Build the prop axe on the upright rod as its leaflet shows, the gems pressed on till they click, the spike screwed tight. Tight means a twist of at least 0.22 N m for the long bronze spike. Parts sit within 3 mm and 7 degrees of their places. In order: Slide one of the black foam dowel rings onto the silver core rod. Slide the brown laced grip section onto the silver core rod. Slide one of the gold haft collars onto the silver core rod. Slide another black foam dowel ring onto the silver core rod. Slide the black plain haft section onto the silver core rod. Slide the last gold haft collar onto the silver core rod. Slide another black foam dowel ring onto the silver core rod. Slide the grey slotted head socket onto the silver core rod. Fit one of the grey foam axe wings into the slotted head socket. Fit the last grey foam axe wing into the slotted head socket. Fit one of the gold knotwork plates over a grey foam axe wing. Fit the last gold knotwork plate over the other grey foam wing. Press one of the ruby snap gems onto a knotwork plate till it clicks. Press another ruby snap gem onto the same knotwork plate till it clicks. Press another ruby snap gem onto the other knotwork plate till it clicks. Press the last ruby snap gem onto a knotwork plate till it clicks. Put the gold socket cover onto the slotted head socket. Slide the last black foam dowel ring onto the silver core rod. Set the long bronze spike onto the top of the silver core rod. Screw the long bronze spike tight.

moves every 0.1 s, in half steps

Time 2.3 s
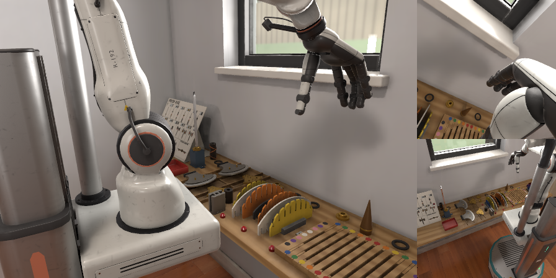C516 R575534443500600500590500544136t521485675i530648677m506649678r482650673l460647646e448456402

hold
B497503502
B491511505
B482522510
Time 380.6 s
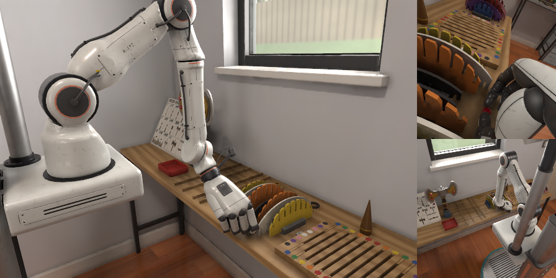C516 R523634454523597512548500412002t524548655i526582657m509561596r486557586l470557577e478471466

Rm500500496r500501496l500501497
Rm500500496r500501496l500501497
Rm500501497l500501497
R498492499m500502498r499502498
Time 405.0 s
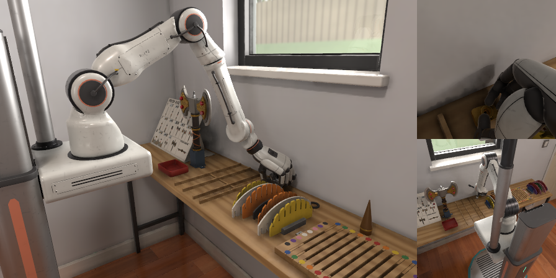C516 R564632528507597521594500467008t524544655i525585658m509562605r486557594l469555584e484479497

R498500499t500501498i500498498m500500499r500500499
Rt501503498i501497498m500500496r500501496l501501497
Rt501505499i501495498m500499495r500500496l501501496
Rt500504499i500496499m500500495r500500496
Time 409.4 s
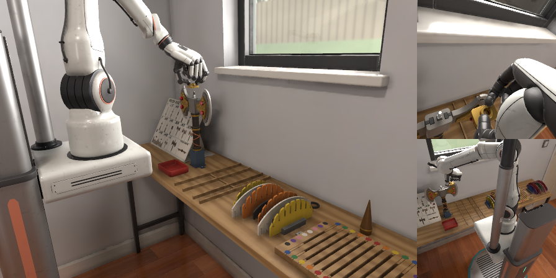C516 R481534576507598520597498476009t524544655i525585657m509564589r485561580l469559572e419433472

R487496590505496504500
R496504571505496504500
R500512540
R501516514
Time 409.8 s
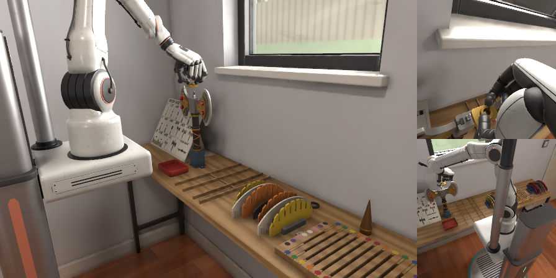C516 R480535589505598521598500478009t524544655i525585657m509564589r485561580l469559572e421436484

R500510500
Rt501506498i501495498
Rt500504498i500496498
Ri500497499m500499502r500499502l501499502
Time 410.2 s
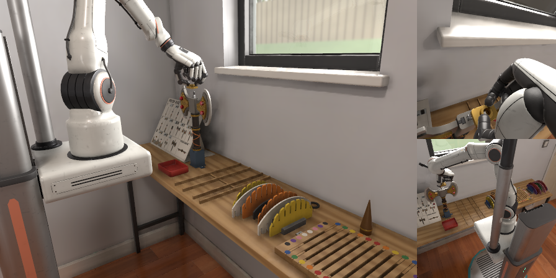C516 R480537590505597522598500478009t524544655i525585657m509564589r485561580l469559573e421436485

Rm500499504r500499503l501499503
Rr500499503
Rm500500503
R501498496
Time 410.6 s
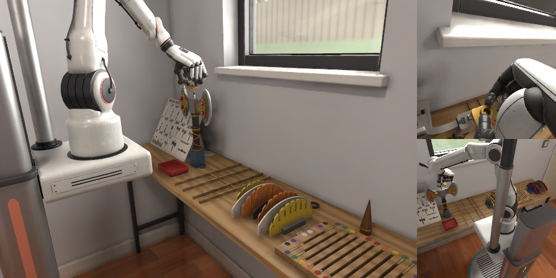C516 R480537590505597522598500478008t524544655i525585657m509563594r486560583l469558575e421436484

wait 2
Rr500500501l501499501
hold
R502500501
R502504507500500497500
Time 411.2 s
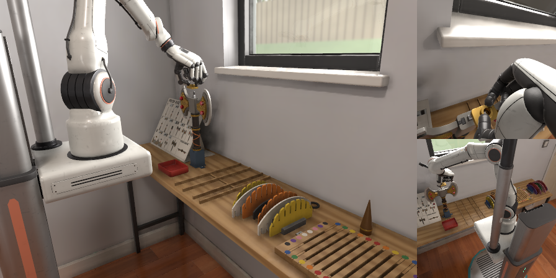C516 R480537590505597522598500478008t524544655i525585657m509563594r486559584l470557576e422436485

R504508517498500496500
R503514527500502494500
R503518524500502494500
R501520511t501503499i501496498
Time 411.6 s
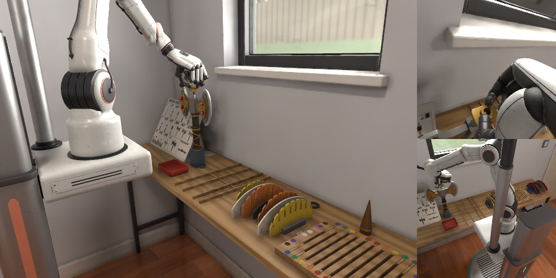C516 R481540595508597521597496478008t524544655i525585657m509563594r486559584l470557576e422438491

R500520500
R500520497
R500522497t500503499
R501522496
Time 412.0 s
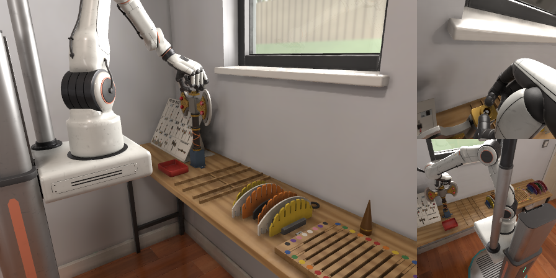C516 R481545595509597521597496478009t525544655i525585657m509563594r486559584l470557576e423439494

R500518497
R500514497
R500510497
hold
